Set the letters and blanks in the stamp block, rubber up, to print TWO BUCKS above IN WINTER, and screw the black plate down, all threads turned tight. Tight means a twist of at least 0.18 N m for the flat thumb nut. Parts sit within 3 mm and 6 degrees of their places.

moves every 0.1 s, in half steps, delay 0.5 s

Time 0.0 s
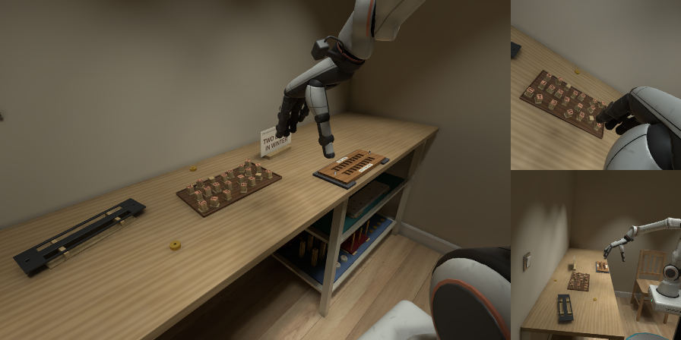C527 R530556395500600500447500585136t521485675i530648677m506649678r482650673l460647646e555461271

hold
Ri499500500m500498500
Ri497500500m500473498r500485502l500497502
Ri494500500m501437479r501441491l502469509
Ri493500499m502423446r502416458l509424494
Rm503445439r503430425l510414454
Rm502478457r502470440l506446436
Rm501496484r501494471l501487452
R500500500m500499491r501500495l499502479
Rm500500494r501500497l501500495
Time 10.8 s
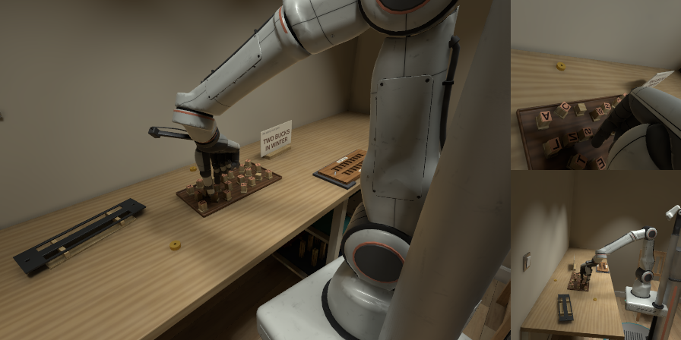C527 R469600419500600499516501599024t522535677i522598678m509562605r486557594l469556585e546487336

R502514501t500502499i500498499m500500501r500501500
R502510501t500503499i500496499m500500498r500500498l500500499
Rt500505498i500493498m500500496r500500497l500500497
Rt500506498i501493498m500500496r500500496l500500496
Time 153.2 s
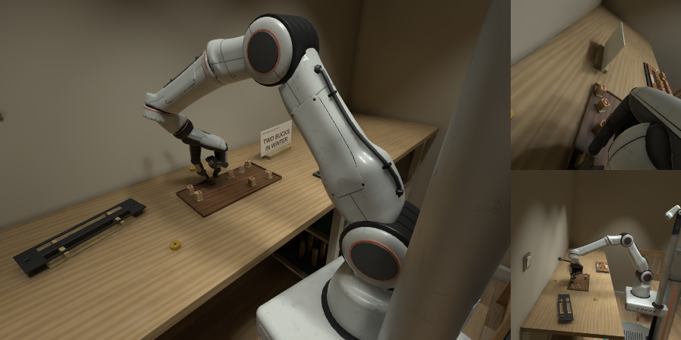C527 R461607448500600499581500558003t521548677i522585678m509561605r486557594l470555585e512505364

R502498501t501513496i501488496m500500495r500500496
R503488499t501512496i501489496m500500496r500501496l501501497
R506476500t501511497i501490497m500500496r500501496l500501497
R522458505m500500496r500501496l500501497
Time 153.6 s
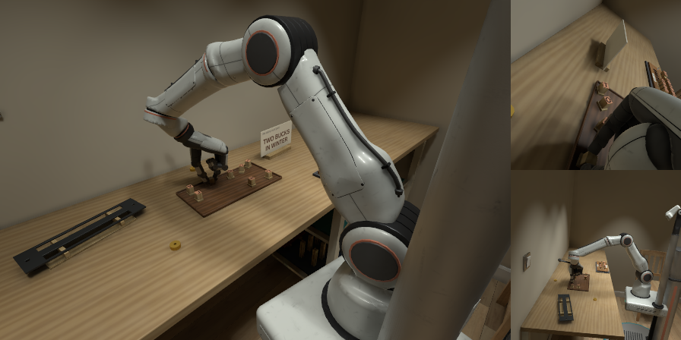C527 R461609448500600499581500558002t521548676i523582678m509561601r486557590l470555581e512505365

R543448511500498500500t502512497m500500496r500501496l500501497
R568448517m500501496l500501497
R588454521t502510497r499502498l500501498
R597470524500498500500t501509498i501491497m500502498r499502498l500501499
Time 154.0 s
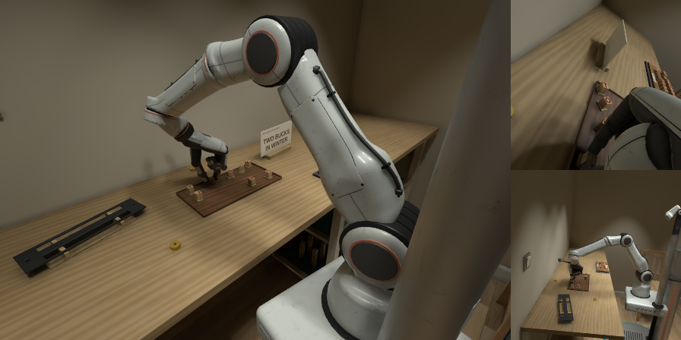C527 R461608448500600499581500558002t521548676i523582678m509562595r486557586l470557577e513505364

R599484525t501508498
R599494525i501492497r500502499
R599498526503500497500t501508498i501493498
R599500525503498497500
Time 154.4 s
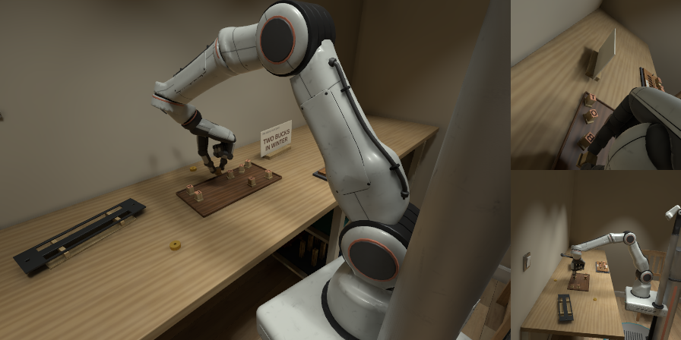C527 R470599450500600499581500559003t521548676i522582678m510562591r486558581l469558573e519500362

R597498524t501510497i501491497
R599498525
R599498525t501509497i501492497
R599498525503498499500i501491497
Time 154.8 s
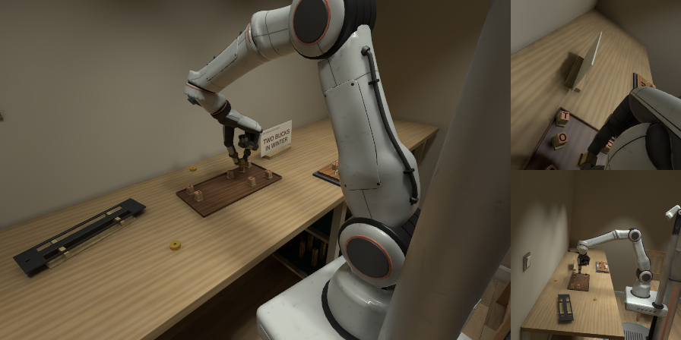C527 R494594456499600499580501560004t521547676i523582678m510564589r486560580l469559572e533493357

R599498525t502511497i502489497
R597498524t502515496i503486496
R599498525501500496500t502516495i503484494
R599500525501498496500i502484495
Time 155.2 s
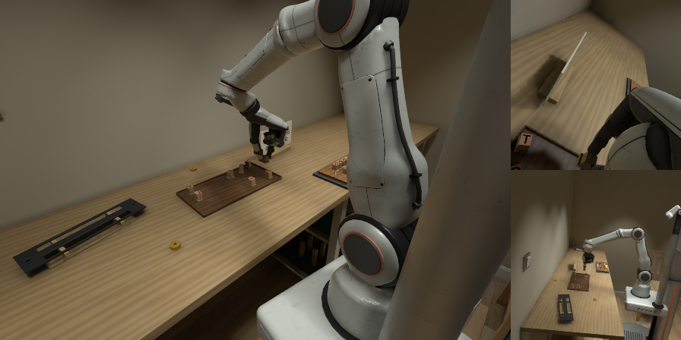C527 R512595461500600500579500561004t521548676i522582678m510564589r486561580l469559572e539492355

R597498526t501513496i501486495
R597498526
R599498526503500499500t501512497i502487496
R599498525503498499500t502511497i502488496
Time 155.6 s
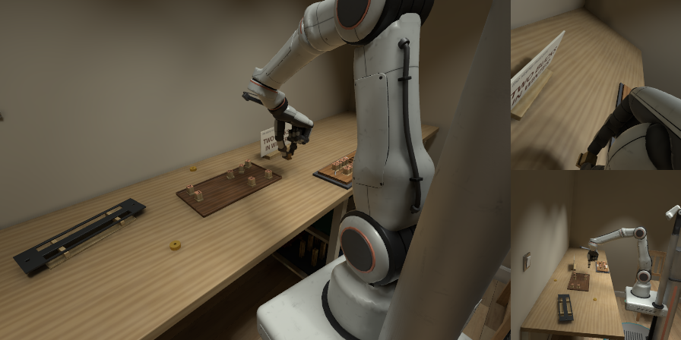C527 R534595467499600500578500562003t522548676i523582678m510564589r486561580l469559572e545490353

R597498524
R597498526t502510497i502489496
R597500526503500497500i501490497
R593508525503498497500
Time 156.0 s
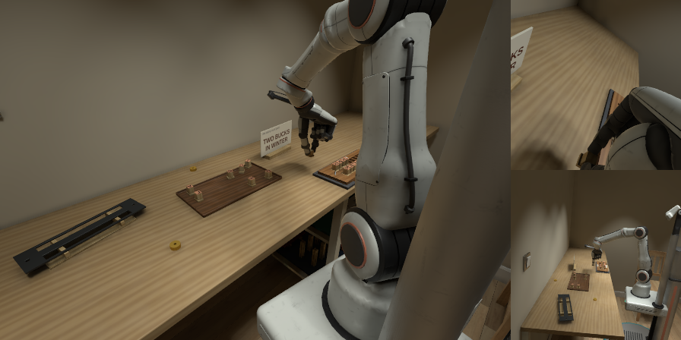C527 R558595473500600500578500563003t521548676i522582678m510564589r486561580l469559572e551490355

R585516522t501512497i502489497
R562516517
R539510510
R520504504t501509497i501489496
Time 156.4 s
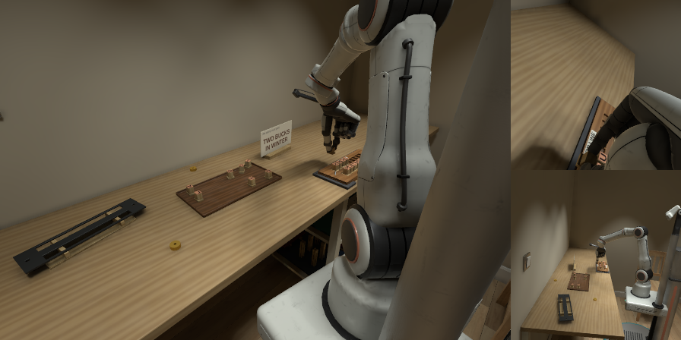C527 R577595478500600500577500564004t522548676i523582678m510564589r486561580l469559572e554491357

Rt501508498i501491497
R498498499t501507498i501492497
Rt501509498i501492498
R498500499t501510497i501491497
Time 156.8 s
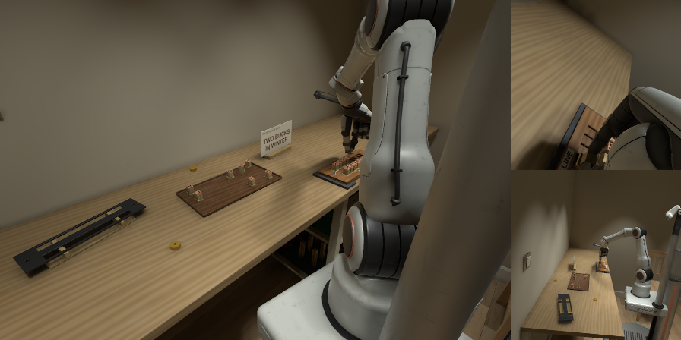C527 R595598483500600501576500565003t522548676i523582678m510564589r486561580l469559572e559493363

R498512499501500498500t501511497i501489497
R498522499t501510498i502489497
R499528497t501509498i502490497
R499526497t501508498i501491497
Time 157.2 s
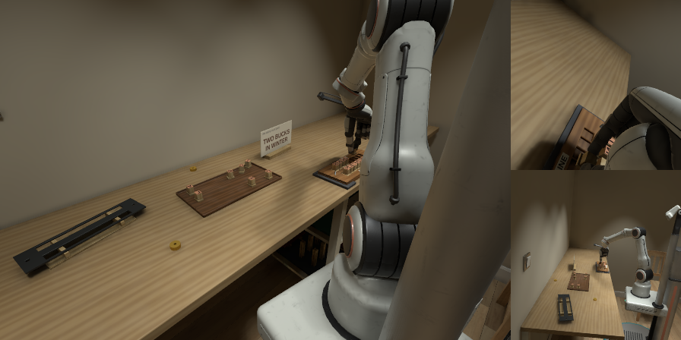C527 R598598484501600501576498565004t522548676i523582678m510564589r486561580l469559572e559493364

R500522500t501506498i501493498
R500514500t501505498i501495498
R501510498t501504499m499500502r500500501l501500501
R499508497t501506499r500499502l501499502
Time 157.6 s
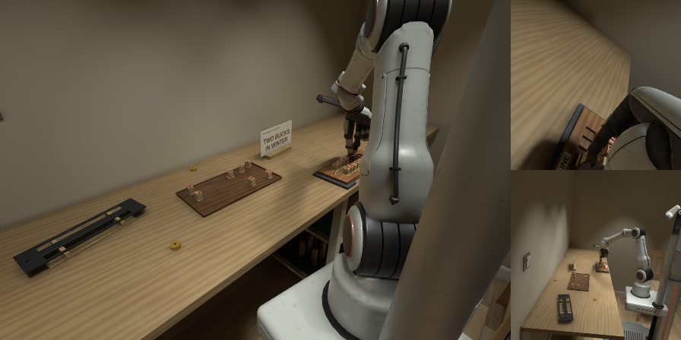C527 R597601484502600501576498565004t522548676i522582678m510564589r486561580l469559572e559494365

Rt501510498i501491498m500499502
Rt502515496i502486496r499500500
Rt502514496m500500499r499501498l500501499
Rt501511497i501488496
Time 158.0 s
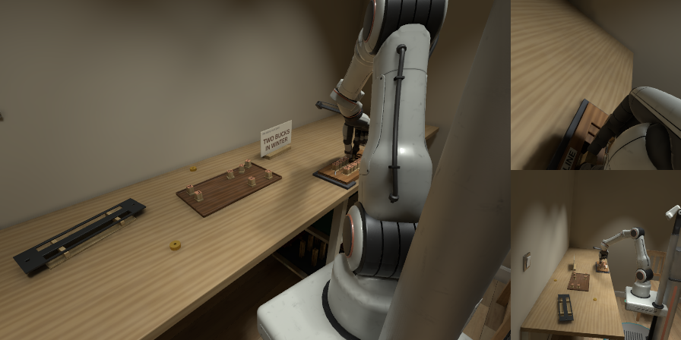C527 R597606484502600501576498565004t522547676i523582678m510564589r486561580l469559572e560495367

Rt501507498i501492498
R499498497t500503499i500497499m500500501r500500501l501499501
R499496497t500499500i500501500
Ri500501500
Rt500498500i500502500
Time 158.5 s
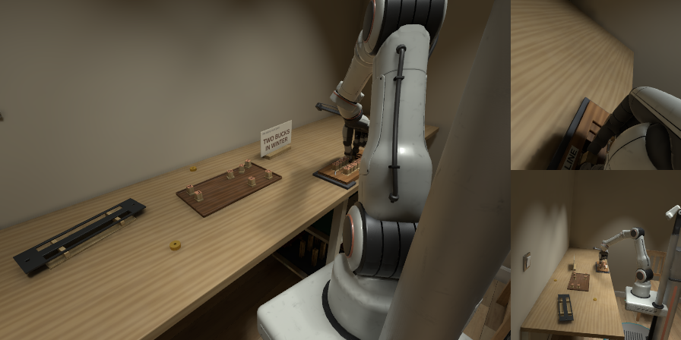C527 R597607484502600501576498565003t522548676i523582678m509563591r485561581l469559573e560495367

Rt500498500i500502500
Rt501497500i500503500
Ri500503500m500499501r500499501l500500501
R501496498t500499500i499503500m500501504r500497504l500499502
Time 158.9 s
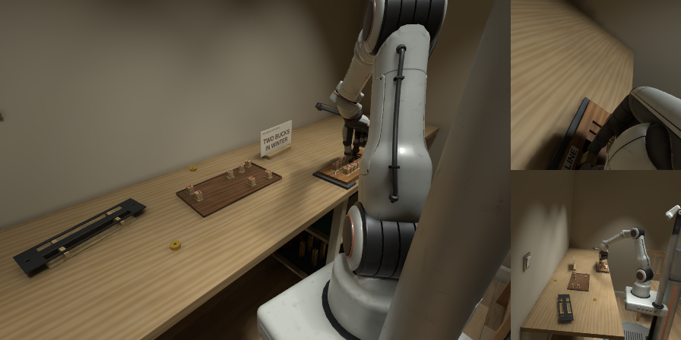C527 R597607484502600501576498565005t521547677i522584679m509564591r485560581l469558574e560495367

R499486497m500498509r500499504l501496505
R494472498t500499500i499503499m500499508r500499503l502497505
R476462497502506501500t500493500i500507499m499501505r500500503l502498504
R454458494501514503500t500491500i500509500m499500503r500500503l501500502
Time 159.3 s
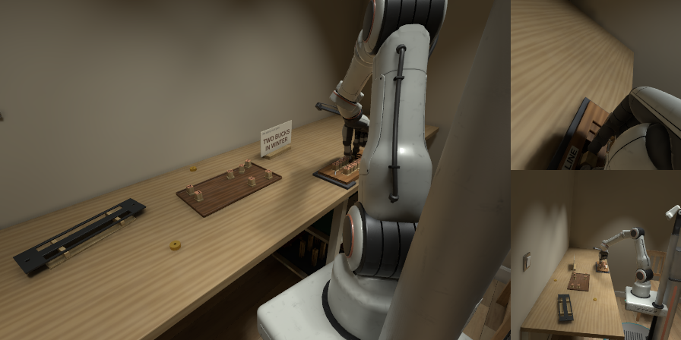C527 R597607484502600501576498565010t522544677i523587679m509563592r485560582l469558574e560495367

R426462494503524503500m500499505r500500503l500500503
R404470493505532504500i499504500r500500503
R392484491505534504500r500500503l500500502
R387494492503534505500t500499500r500500503l501500502
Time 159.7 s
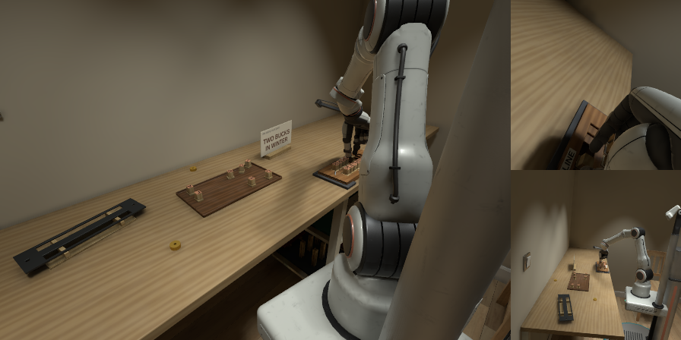C527 R596603484502600502577498564011t522543677i522590678m509562600r486558586l470555579e559494366

R387500492503536505500l501501502
R389502493505536504500r500499502
R390502491505534504500
R390502491503534503500r500499501
